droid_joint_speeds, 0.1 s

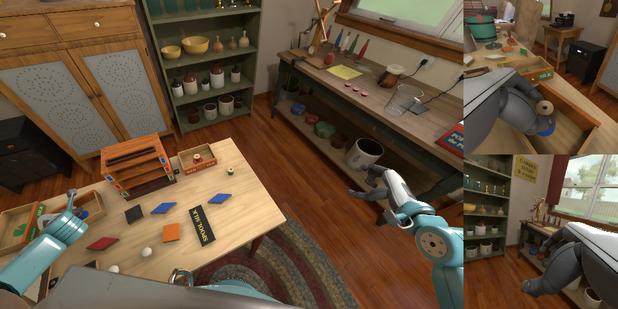R joints -14 25 14 125 35 -40 30, 452 -309 202, 51 43 -74, 85 -35 38, 41, tips 15 8 124, 15 85 125, 6 43 74. L joints -30 38 11 105 -16 -69 149, 278 597 54, 59 28 -76, 43 -90 0, 13, tips 15 -25 124, 16 -63 126, 7 -45 63. Torso joints 379. Base. Camera 121 12 651, 64 10 -76, 15 -99 0

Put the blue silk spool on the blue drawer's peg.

[0.00, 0.00, 0.00, 0.00, 0.00, 0.00, 0.00, 0.57, 0.000, 0.000, 0.000, 0.000, 0.000, 0.000, 0.000, 0.000, 0.000, 0.04, -0.04, -0.04, -0.08, -0.05, 0.05, 0.02, 1.00, 0.000, 0.000, 0.000, 0.000, 0.000, 0.000, 0.000, 0.000, 0.000, 0.000, 0.000, 0.000, 0.00]
